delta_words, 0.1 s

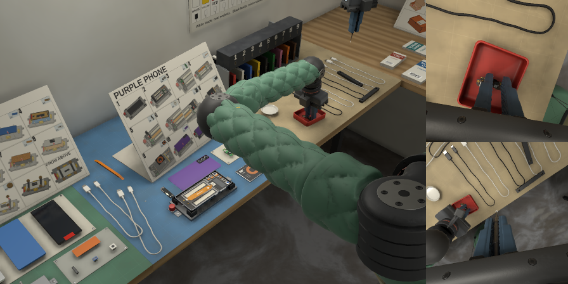R 474 690 1441, 0 100 0, 93 0 36, 9. L 349 975 1338, 15 98 15, 69 0 -72, 14. Base. Camera 994, 0 64 77, 100 0 0

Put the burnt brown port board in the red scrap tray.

R right 0 close 8 L away 1 tipaway 0 open 6 B500500500
